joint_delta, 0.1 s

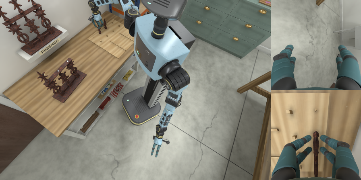R joints 96 111 -122 66 99 -65 17, 166 -723 933, 0 0 -100, 44 -90 0, 22, tips 18 -19 131, 19 19 131, -19 19 131, -19 -19 131. L joints -19 4 30 49 57 12 129, 195 516 618, 41 59 -70, 69 30 66, 112, tips 19 66 131, 19 -66 131, -19 -66 131, -19 66 131. Torso joints 811. Base. Camera 431 394 1827, -26 -34 -90, -88 48 7

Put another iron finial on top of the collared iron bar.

R503497489495505508497501t500500500i500500500m500500500r500499500 L500500499499500500501500r500500500 B500500500
